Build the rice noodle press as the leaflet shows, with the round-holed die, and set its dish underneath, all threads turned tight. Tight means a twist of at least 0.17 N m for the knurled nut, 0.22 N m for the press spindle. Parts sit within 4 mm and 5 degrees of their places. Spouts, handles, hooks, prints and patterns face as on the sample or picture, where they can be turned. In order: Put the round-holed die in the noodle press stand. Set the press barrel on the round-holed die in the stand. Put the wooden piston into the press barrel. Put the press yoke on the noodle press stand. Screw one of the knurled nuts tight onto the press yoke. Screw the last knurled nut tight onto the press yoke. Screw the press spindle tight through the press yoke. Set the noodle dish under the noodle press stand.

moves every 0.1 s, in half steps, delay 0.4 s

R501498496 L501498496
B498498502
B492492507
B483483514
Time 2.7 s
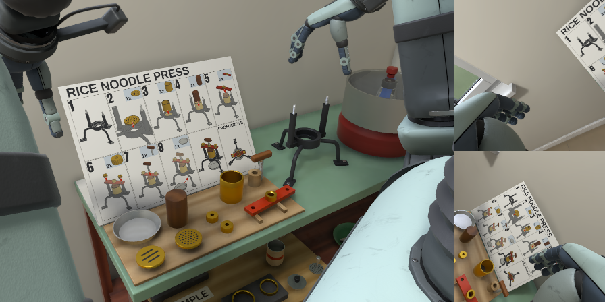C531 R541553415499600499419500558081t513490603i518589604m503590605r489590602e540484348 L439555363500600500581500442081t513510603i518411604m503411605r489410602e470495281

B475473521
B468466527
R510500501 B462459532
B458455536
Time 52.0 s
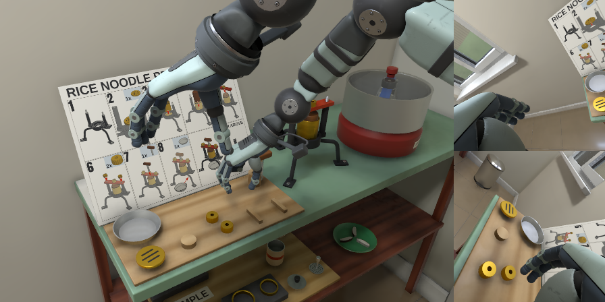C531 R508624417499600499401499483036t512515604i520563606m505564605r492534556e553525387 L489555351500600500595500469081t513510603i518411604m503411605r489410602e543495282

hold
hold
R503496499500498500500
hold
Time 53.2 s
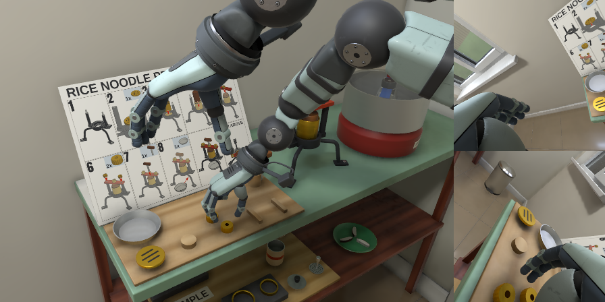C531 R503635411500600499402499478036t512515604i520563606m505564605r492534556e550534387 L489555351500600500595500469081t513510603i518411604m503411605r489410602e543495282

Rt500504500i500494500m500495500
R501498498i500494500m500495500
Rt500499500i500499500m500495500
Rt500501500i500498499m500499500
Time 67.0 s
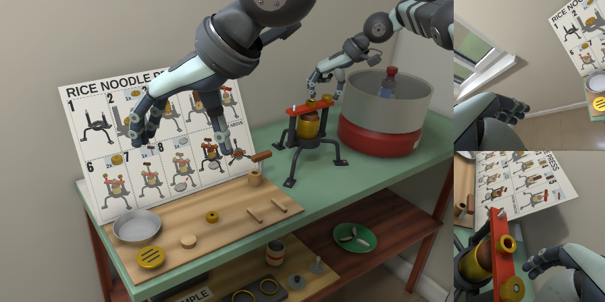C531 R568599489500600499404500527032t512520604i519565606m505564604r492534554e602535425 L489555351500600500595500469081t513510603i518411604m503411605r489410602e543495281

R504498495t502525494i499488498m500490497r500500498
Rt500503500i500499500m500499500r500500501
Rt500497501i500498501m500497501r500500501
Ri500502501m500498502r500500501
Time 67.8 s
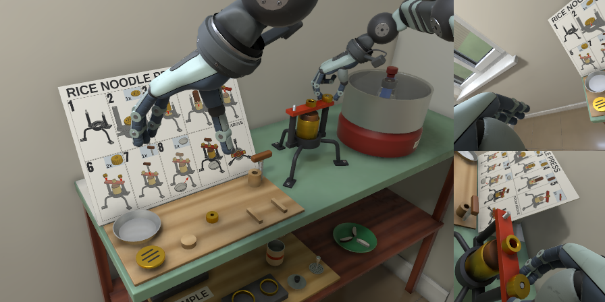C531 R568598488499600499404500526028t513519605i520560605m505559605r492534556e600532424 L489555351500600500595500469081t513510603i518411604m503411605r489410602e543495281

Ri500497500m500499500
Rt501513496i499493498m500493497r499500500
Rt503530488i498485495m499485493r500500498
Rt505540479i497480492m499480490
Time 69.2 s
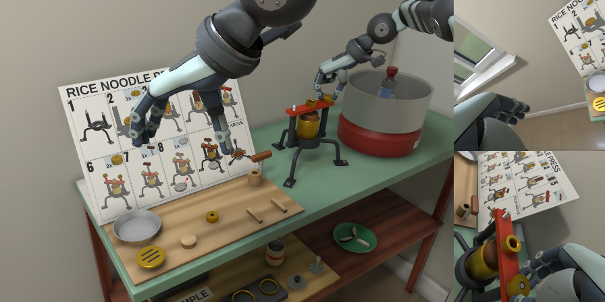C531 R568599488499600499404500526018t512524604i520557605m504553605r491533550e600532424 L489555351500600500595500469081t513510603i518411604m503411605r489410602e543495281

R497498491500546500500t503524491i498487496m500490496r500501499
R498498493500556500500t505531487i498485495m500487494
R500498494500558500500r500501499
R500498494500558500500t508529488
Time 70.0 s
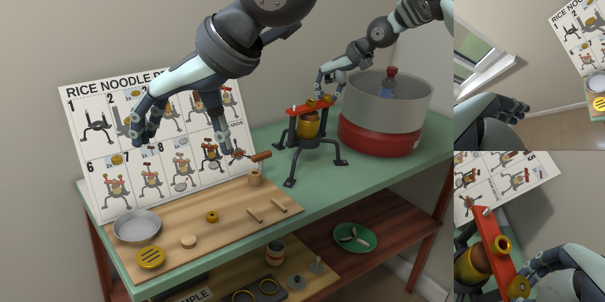C531 R568599487499600500423500564018t509524604i520555605m505554605r491536547e585519413 L489555351500600500595500469081t513510603i518411604m503411605r489410602e543495281

R497500497500560500500t506516495i498492497m500493497
R497500497500560500500t506514496i498493498m500495498
R497500497500558500500t505513496i499494498e463512473
R497500497499558502500t505515496i499492498m500494498
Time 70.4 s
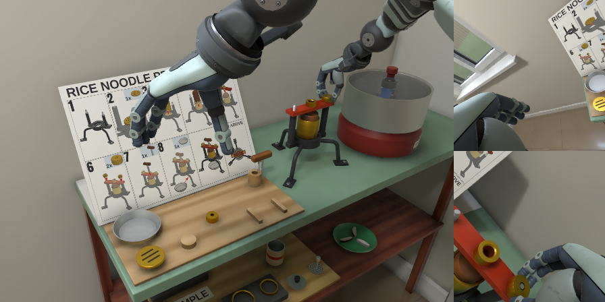C531 R569599487500600500456500590019t511523604i520556605m505554605r491536547e575516405 L489555351500600500595500469081t513510603i518411604m503411605r489410602e543495282

R496500499499558502500t504522493i498489497m500491497
R496500499500558500500t505527489i498486495m500489495
R498500499500558500500t505528488m500489495
R498500499502558501500t507528489
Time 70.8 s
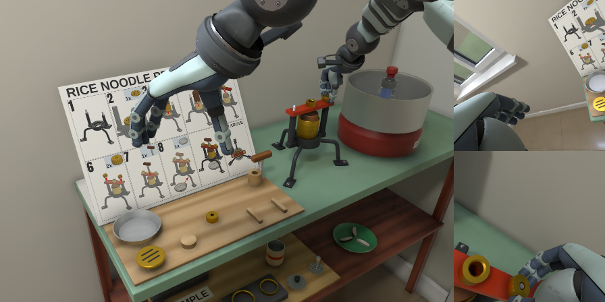C531 R569599487501600499497501600020t513523604i520557605m505554605r491536547e568516399 L489555351500600500595500469081t513510603i518411604m503411605r489410602e543495282

R498500499502560501500t508527489i498487496
R500500500500560500500
R500500500500560500500t511524491i498489497m499489496
R501500498500560500500t512521493i498491497m499491496
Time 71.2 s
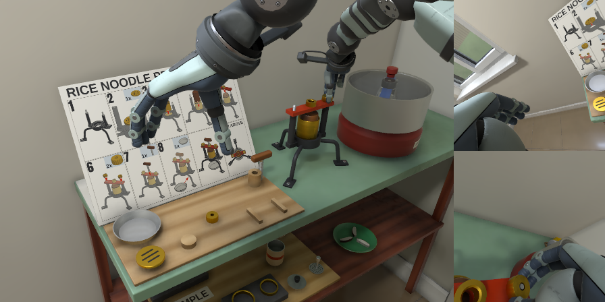C531 R569599487500600499537501593019t510523604i520555605m505554605r491536547e564519398 L489555351500600500595500469081t513510603i518411604m503411605r489410602e543495282

R503500499502560501500t514518494i497492498m499492497
R503500499501560503500t514515496i497493499m499493498
R505500497499556502500t512514497i497494499m500493498
R505500497500538500500t510515496i498494498m500492497
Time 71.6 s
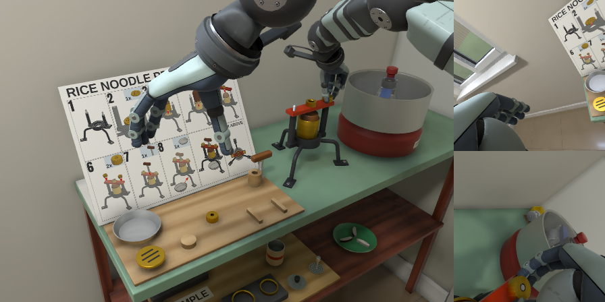C531 R568599487501600499572500570018t507524604i521555605m506554605r491536547e564525401 L489555351500600500595500469081t513510603i518411604m503411605r489410602e543495282

Rt510514496
Rt509513497i499495498m500495498
Rt510515496i499494498m499494498
R502498501t508514497
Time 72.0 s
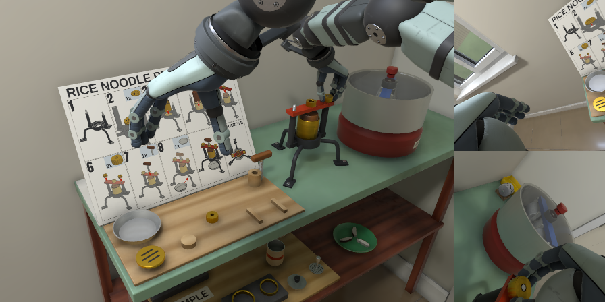C531 R568599487500600499593500537020t510523604i519556605m505554605r491536547e566532407 L489555351500600500595500469081t513510603i518411604m503411605r489410602e543495282

Rt503505499i500498499m500498499
Rt500499500i500501500m501500500
Rm501501500
Rt501499500i500501500m500501500
Rt502499500i500501500m500501500
Rt502497500i500503500m500503500
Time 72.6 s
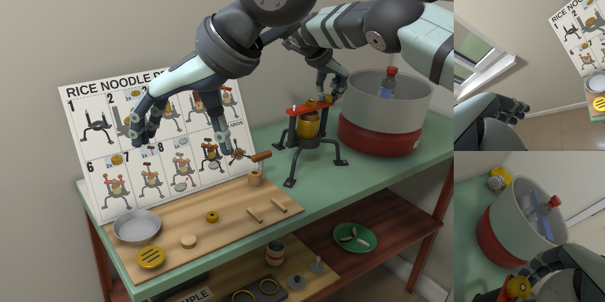C531 R569599487500600499594500534022t508521604i520557605m505555605r491536547e567533408 L489555351500600500595500469081t513510603i518411604m503411605r489410602e543495282

Rt503494500i500507501m500509500r500499502
Rt504492500i500507501m500511500r500498505
Rt503495500i500505500m500507500r500498507
Rt502498500m500502500
Rr500500504
R501498496500494500500t500501500
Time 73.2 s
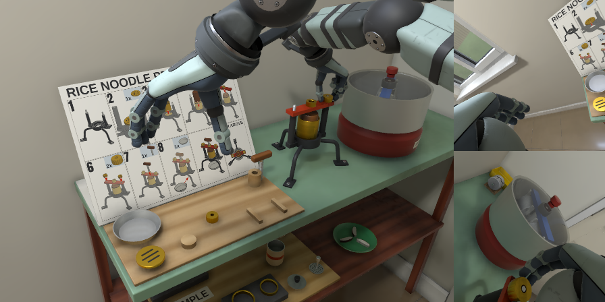C531 R569599488501600499594500534032t510517604i520561605m505561605r491535548e567533408 L489555351500600500595500469081t513510603i518411604m503411605r489410602e543495282

R501498496500464500500
R501498496500432500500
R502498494500416500500e483450456
R502498494500414500500
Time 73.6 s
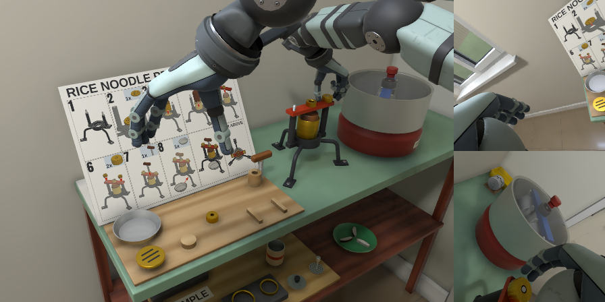C531 R569599488501600499594500534039t513513604i520565605m505565605r491534554e567533407 L489555351500600500595500469081t513510603i518411604m503411605r489410602e543495281

R501498496500414500500
R501498498502414501500
R500498500502414501500
R501496498502414501500
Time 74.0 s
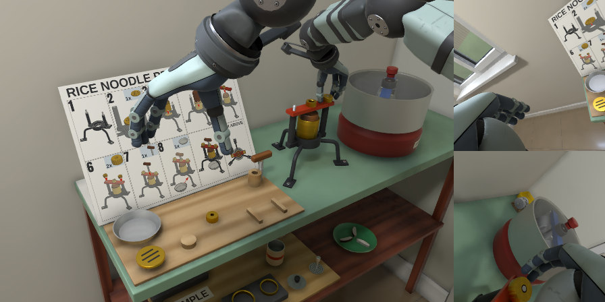C531 R568599487501600499568501574038t513514604i520565605m505565605r491534555e563522399 L489555351500600500595500469081t513510603i518411604m503411605r489410602e543495281

R501496498500412500500
R503496499500412500500e546500545
R503498499500414500500
R501498498500414500500
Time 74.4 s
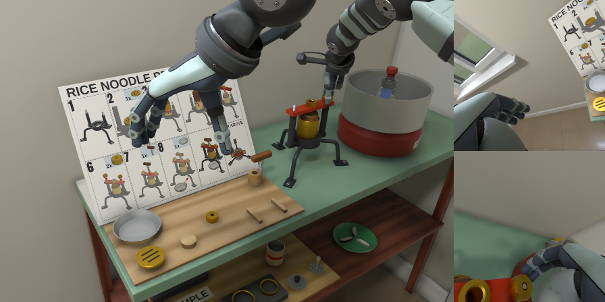C531 R568599487501600499512501599038t513514604i520565605m505565605r491534555e567516399 L489555351500600500595500469081t513510603i518411604m503411605r489410602e543495282

R499498497499412502500
R501496498499412502500
R499498496500412500500
R500498494500418500500t500501500i500499500m500498500
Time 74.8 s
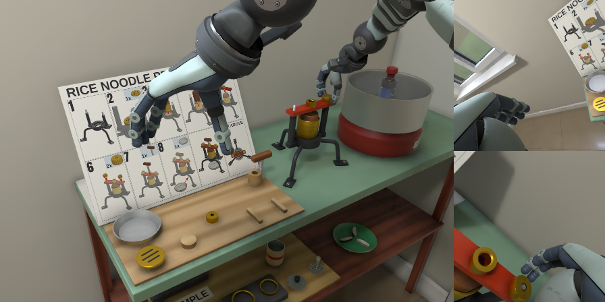C531 R568599487500600500451501587038t513514604i520565605m505565605r491534555e578517409 L489555351500600500595500469081t513510603i518411604m503411605r489410602e543495282

R503496497502450501500i501500500m500499500
R505494497502482501500t501511499i500495500m500494499r500500499
Rt501515497i500493499m500493498r500500498
R498496493t501515497i499492499m500493498
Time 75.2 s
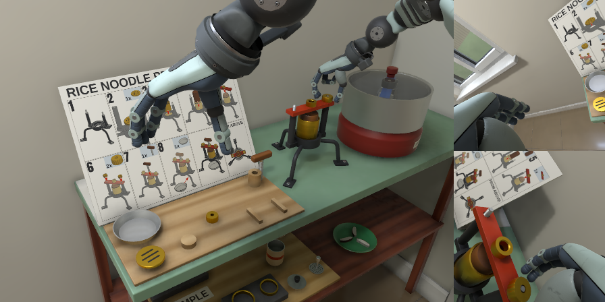C531 R567599487500600499409500541038t513514604i520565605m505565605r491534555e596528422 L489555351500600500595500469081t513510603i518411604m503411605r489410602e543495281

Rt499496501i500501500m500502501r500500501
R499498497499500502500i500501501m500503502
Rt501504499i500499500m500499500
Rt502523493i499489498m500488496r500500499
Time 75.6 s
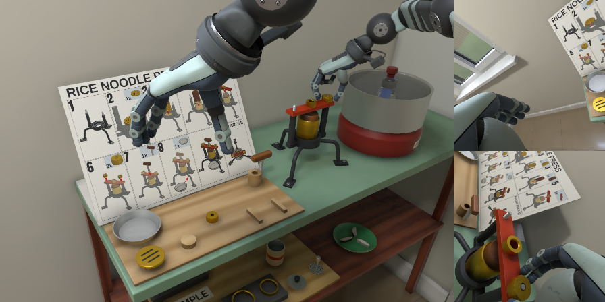C531 R568599487500600500404500526024t513522603i520560605m505559604r491534554e600531423 L489555351500600500595500469081t513510603i518411604m503411605r489410602e543495281

Rt505537483i498481494m499481492r500500497
Rt505538481i498481493m499483492
Rt505537481i498481493m499483493
Ri498481493r500500498
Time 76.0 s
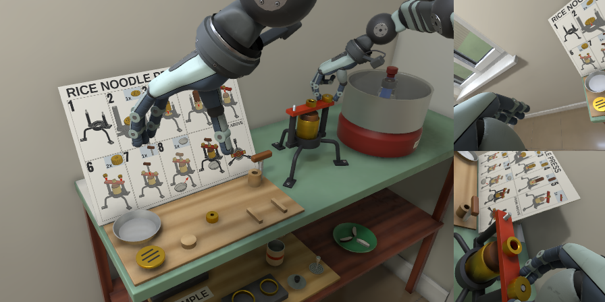C531 R568599487499600499404500526026t513520604i520559605m505559605r491534555e600531424 L489555351500600500595500469081t513510603i518411604m503411605r489410602e543495281

Rr500500498
Rr500500498
Rt505534483i497484494m500485493r500500498
Rt504530486i497486495m500487494r500501498
Rt504528488i497488496m501489495r500501498
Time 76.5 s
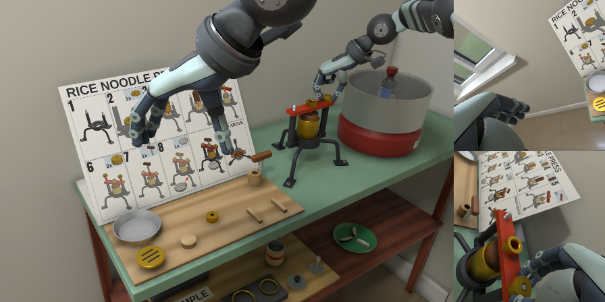C531 R568599487499600499404500527019t512524604i521555604m504555604r491534550e600531424 L489555351500600500595500469081t513510603i518411604m503411605r489410602e543495281

Rt503526490i498489497m501490496r500501498
Rt503525491
Rt503524491m500491497r500501499
R497496495500504500500t502523492i499489497
R497498495500524500500t502522492i499490497m500492497e474468483
R499498496500544500500t503523492
R499496496500556500500
R501496498502558501500t506524491m499490496
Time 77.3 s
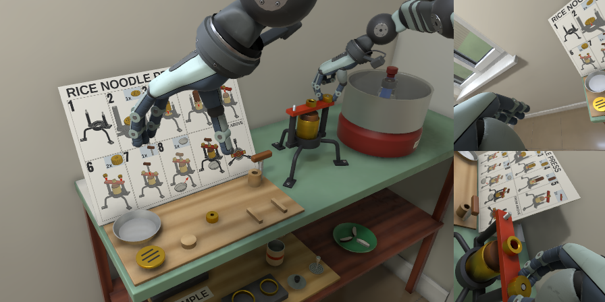C531 R568599487499600499404500527020t513523604i520556605m505555604r491536547e600531423 L489555351500600500595500469081t513510603i518411604m503411605r489410602e543495281

R501498498502558501500
R503498499500560500500t511524491i498491497
R501496498500560500500
R501496498500558500500
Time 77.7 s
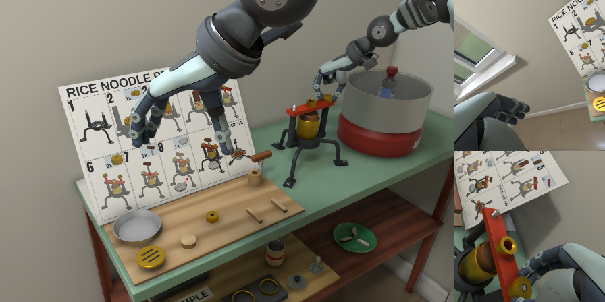C531 R568599487499600499416500555019t508523604i521555605m506556605r491536547e589520416 L489555351500600500595500469081t513510603i518411604m503411605r489410602e543495281

R499496496500558500500
R499496497501560498500t511524491i497488496
R499496497501560498500
R499496497502556501500t513524491
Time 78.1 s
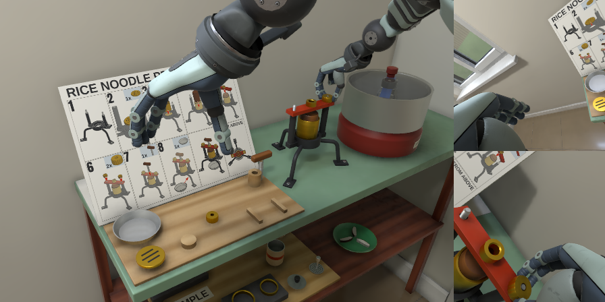C531 R568599487499600499446500584018t508524603i521555605m505554604r491536547e579515408 L489555351500600500595500469081t513510603i518411604m503411605r489410602e543495282

R501498498502536501500
hold
R501496498500504500500t516522492i497489497m500492497
hold
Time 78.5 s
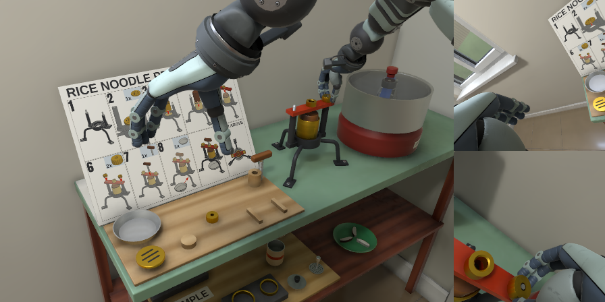C531 R568599487500600499484501599018t507524603i521555605m505554604r491536547e571514401 L489555351500600500595500469081t513510603i518411604m503411605r489410602e543495282

R499496497500504500500t517522492
R492498497500518500500t514521492m500496498
R492498497500534500500t512519493i498489496m500498499
R491498497502542501500t511517494m500501500
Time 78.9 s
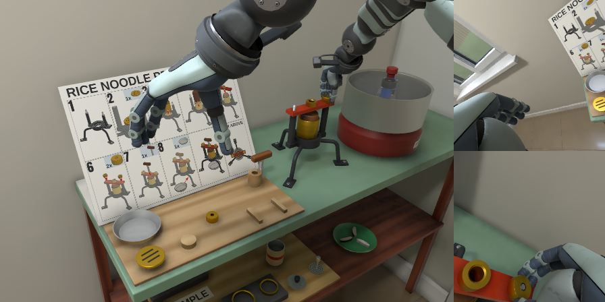C531 R569599487500600499495501600018t508524603i520556605m505553604r491536547e571514401 L489555351500600500595500469081t513510603i518411604m503411605r489410602e543495282

R490498499501544503500t511515495i498490497
R487496500501544503500i499492498m500499500
R489496501500540500500t514518493i499490497m500497499e482522498
R489496501500526500500t515520492i499490497m500496498
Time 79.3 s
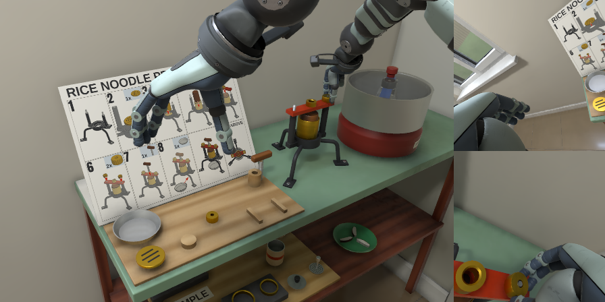C531 R570599487501600499511501599016t510525604i519556605m505550603r491536547e568516399 L489555351500600500595500469081t513510603i518411604m503411605r489410602e543495282

Rm500497499
Rt515519493
Rt515518493m500498499
Rt511514496i500492498m500499500
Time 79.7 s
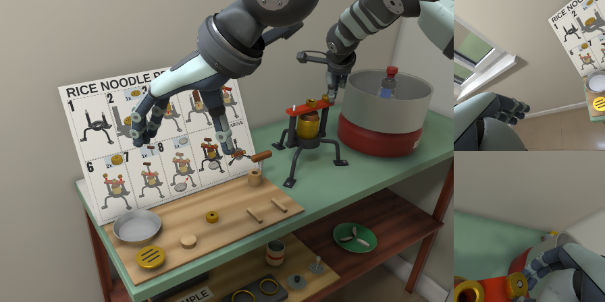C531 R570599487501600498539501592015t509526603i518556605m505550603r491536547e565518399 L489555351500600500595500469081t513510603i518411604m503411605r489410602e543495282

Rt504505499i500497499
Rt500499500i500501500m500501500
hold
Ri499501500m500501500
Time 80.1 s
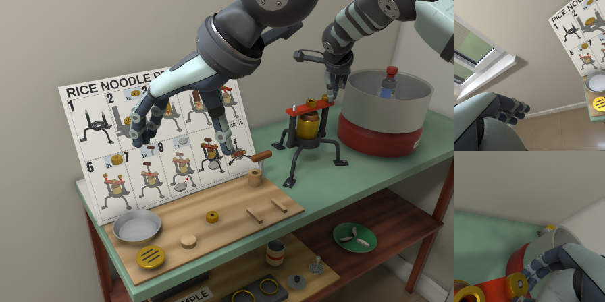C531 R570599487501600498541501591014t509526603i518556605m505550603r491536547e565518399 L489555351500600500595500469081t513510603i518411604m503411605r489410602e543495282

Rt502500500i500501500m500502500
Rt503498500i500503500m501504500
Rt503496500i500504500m501506500
hold
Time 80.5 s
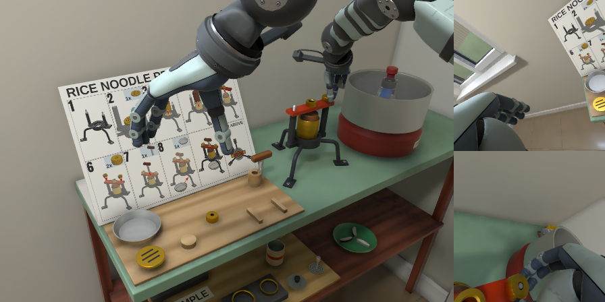C531 R569599487501600499542501591018t506523603i518557605m505551603r491536547e565519399 L489555351500600500595500469081t513510603i518411604m503411605r489410602e543495282

Rt503498500i500501500m500503500
R503496497t502497500i500501500m500504500r500499501
R503482497t502496500i501502500m500506501r500499504
R502466494502498501500t502497501m500505502
R489458484502494501500t502498501r500499505
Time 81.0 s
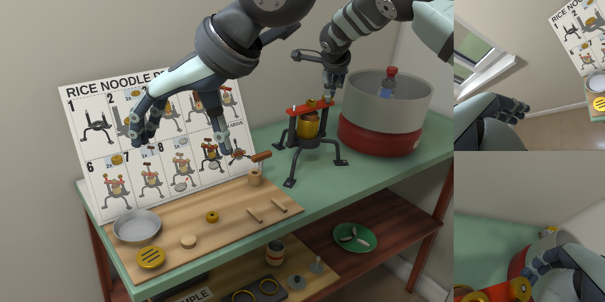C531 R568599488500600499541501591027t509519603i518561605m506557603r491536547e565518399 L488555351500600500595500469081t513510603i518411604m503411605r489410602e543495282

R473458468500488500500i501501500r500499504
R452470448500478500500r500499504
R437482431500468500500
R429496422500460500500
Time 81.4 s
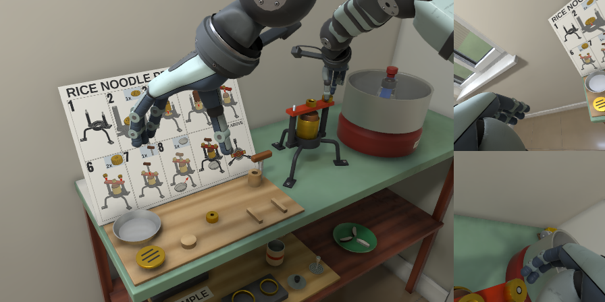C531 R568595487500600499540500592034t511516604i519563605m506563604r491535551e565515396 L489555351500600500595500469081t513510603i518411604m503411605r489410602e543495281

R427504421500456500500r500500501
R430512424500452500500
R431514427500448500500
R435516430500448500500e485504463
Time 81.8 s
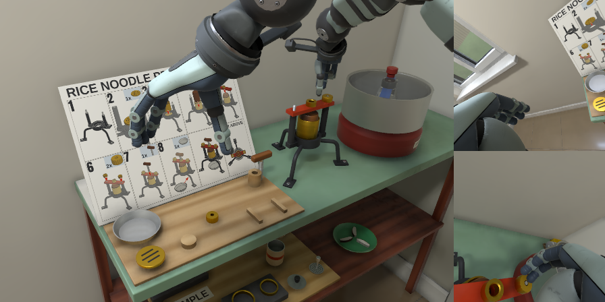C531 R556590476500600499523501597035t512515604i520563605m506563605r491534555e562509385 L489555351500600500595500469081t513510603i518411604m503411605r489410602e543495282

R436518433500446500500
R438522433500446500500
R441526436500448500500
R442532439498448499500
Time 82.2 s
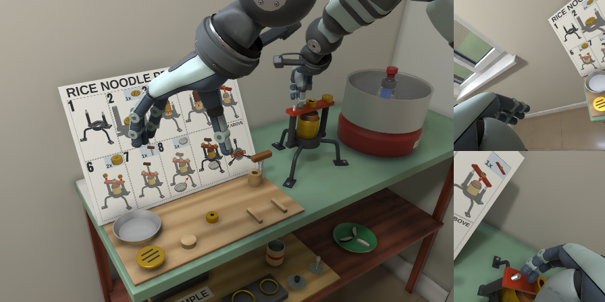C531 R541592461500600500487500599035t512515604i520563605m506563605r491534555e558508375 L489555351500600500595500469081t513510603i518411604m503411605r489410602e543495282

R444534439498448499500
R444538439499448502500
R442544439499448502500
R442552439500448500500
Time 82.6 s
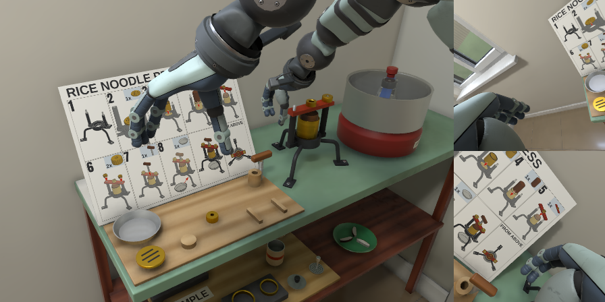C531 R527598448500600500450500587035t512515604i520563605m506563605r491534556e556509372 L489555351500600500595500469081t513510603i518411604m503411605r489410602e543495282

R440558438500448500500
R442564439500452500500
R445566442500458500500e472562508
R452564446499466502500e473562504
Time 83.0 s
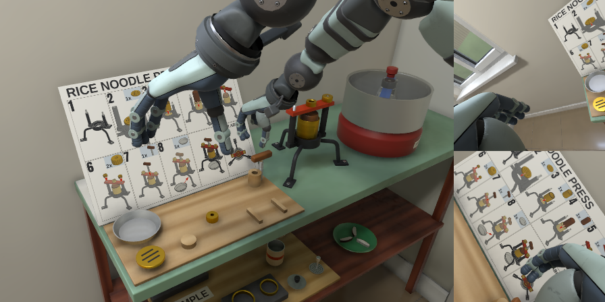C531 R514607437500600499421500562035t512515604i520563605m506563605r491534556e553515373 L489555351500600500595500469081t513510603i518411604m503411605r489410602e543495282

R461560453499474502500
R471548465500482500500
R482532477500490500500
R491516489
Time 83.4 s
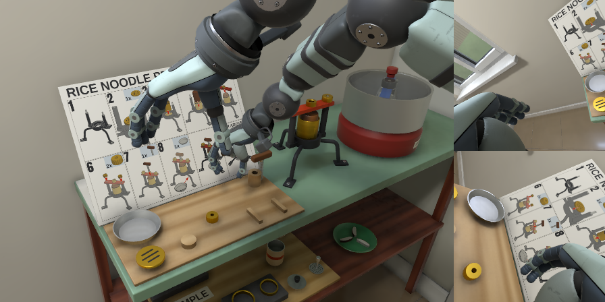C531 R502620425501600500406501533035t512515604i520563605m506563605r491534556e548526375 L489555351500600500595500469081t513510603i518411604m503411605r489410602e543495282

R497504495
hold
hold
hold
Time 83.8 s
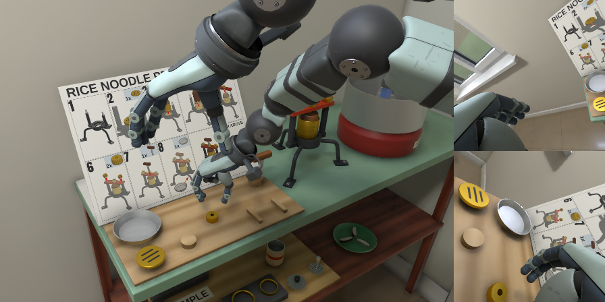C531 R496630419500600499402500522035t512515604i520563605m506563605r491534556e545533375 L489555351500600500595500469081t513510603i518411604m503411605r489410602e543495282

hold
R503496499
hold
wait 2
R501512498
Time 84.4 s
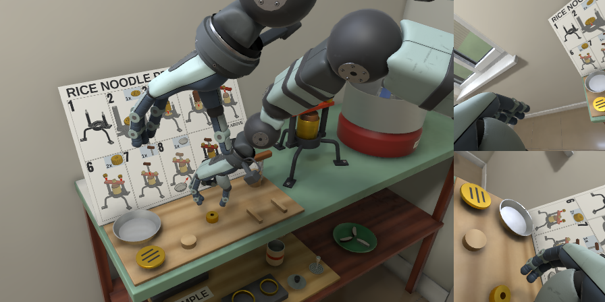C531 R495630419500600499402500522035t512515604i520563605m506563605r491534556e545533375 L489555351500600500595500469081t513510603i518411604m503411605r489410602e543495282

R501528498
R501538498
R501540498t500502500i500499500m500499500
R501532498t500505500i500496500m500496500
R501520498
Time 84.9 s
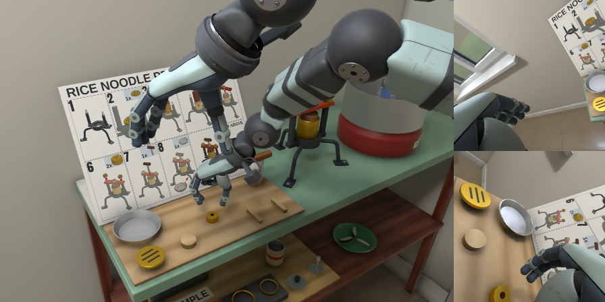C531 R496632419500600499402500522035t512515604i520563605m506563605r491534556e545535376 L489555351500600500595500469081t513510603i518411604m503411605r489410602e543495282

R503508497t500505500i500496500m500496500
Rt500504500i500496500m500496500
R501498498t500504500m500496500
R501498498t500504500i500496500m500496500
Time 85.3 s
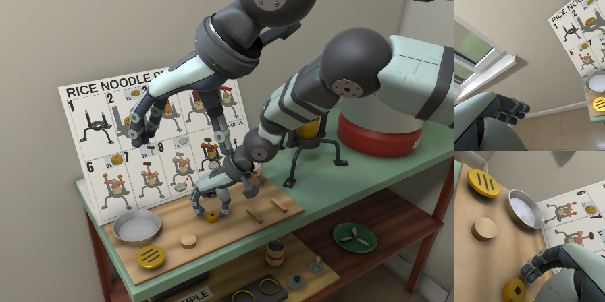C531 R495639420500600499402500522031t512518604i520561605m506561605r491534556e545540377 L489555351500600500595500469081t513510603i518411604m503411605r489410602e543495282

Rt500499500i500501500m500495500
Rt501504499i500499500m500499500
Rt501510497i499497499m499497498r500500498
Rt502517495i499493498m499495497
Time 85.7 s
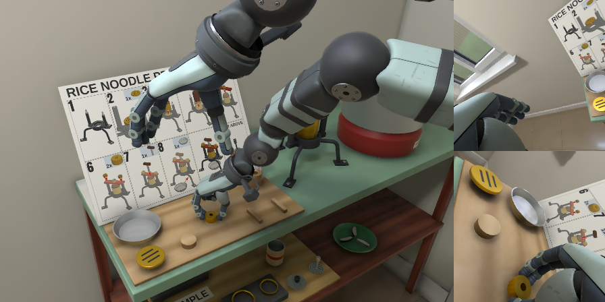C531 R495640419500600500402500522023t512521605i520558605m506557605r491534556e545541378 L489555351500600500595500469081t513510603i518411604m503411605r489410602e543495282

Rt501514497i499494499r500500497
hold
Rr500500498
Rt501513496i499493498r500500498
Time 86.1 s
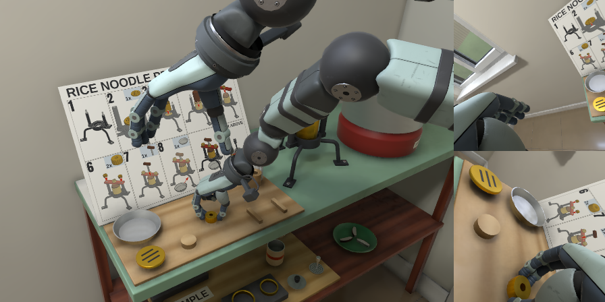C531 R495640419500600499402500522022t513522604i520557605m505556605r491534555e545541378 L489555351500600500595500469081t513510603i518411604m503411605r489410602e543495282

R501496498m500494498r500500498
R503482499r500500498
R507466504t500514496r500500498
R519444519i500492498r500501498
R533430534
